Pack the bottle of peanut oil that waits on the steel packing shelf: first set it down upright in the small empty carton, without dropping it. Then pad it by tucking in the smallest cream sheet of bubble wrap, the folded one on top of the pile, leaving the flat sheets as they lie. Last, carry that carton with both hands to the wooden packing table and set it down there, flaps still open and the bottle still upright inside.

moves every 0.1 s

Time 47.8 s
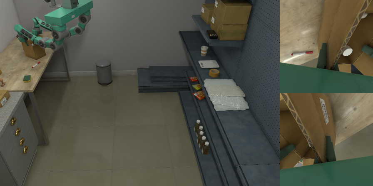C537 R190817936487597479551524583004e285789938 L175817905512597520551477583004e248779850

hold
R501506501500500500520 L502504501501500499520
hold
hold
hold
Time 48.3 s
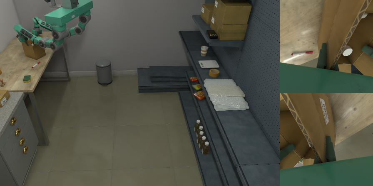C537 R190817936488597480551524583004e285789938 L175817905512597520551477583004e248779850

hold
hold
R501504500
hold
R501503500500500500534 L501503499500500500534
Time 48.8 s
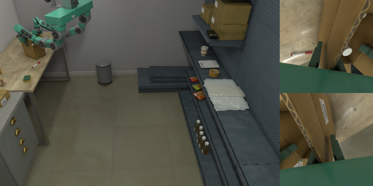C537 R190818936487597479550525583026e286790939 L175818906513597521551475583026e248779850

R503499503 L499498497
R505493506 L497492493
R507485510 L493484489
R507480513 L490480486
R511482519 L486481481
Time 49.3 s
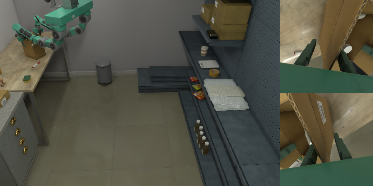C537 R192813940487597479550525583049e286789940 L173813902513597521551476583060e246776849

R514485523500500500540 L485484477500500500540
R516485527500500500540 L484485473500500500540
R516482526500500499537 L484482474500500500540
R514475524 L484475475500500500540
R513469521 L486469478500500500538
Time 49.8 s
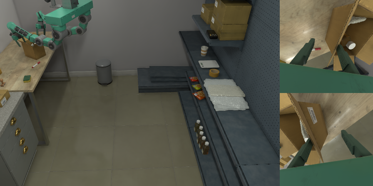C537 R199804952487597479551525583094e289786945 L165804890513597521551475583074e242769844

R509473516 L490471484
R507480510 L494480490
R504491505 L498491495
L499497498
hold
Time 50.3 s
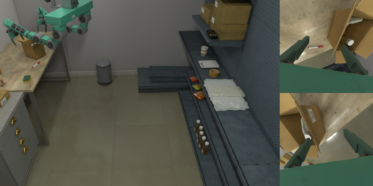C537 R202795957487597479551524583104e291777947 L162795885513597521551475583104e239762843

R500500500
Re504495499
hold
hold
hold
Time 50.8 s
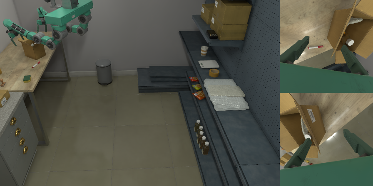C537 R202795957487597479551524583104e291777946 L162795885513597521551475583104e239762843

hold
hold
hold
hold
hold
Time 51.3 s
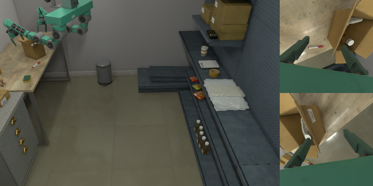C537 R202795957487597479551524583104e291777946 L162795885513597521551475583104e239762843

hold
hold
hold
hold
hold
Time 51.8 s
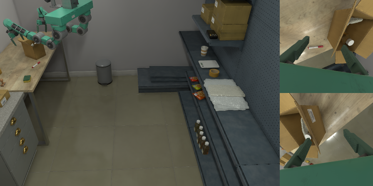C537 R202795957487597479551524583104e291777946 L162795885513597521551475583104e239762843

hold
hold
hold
hold
hold
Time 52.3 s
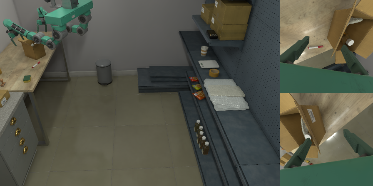C537 R202795957487597479551524583104e291777946 L162795885513597521551475583104e239762843

done
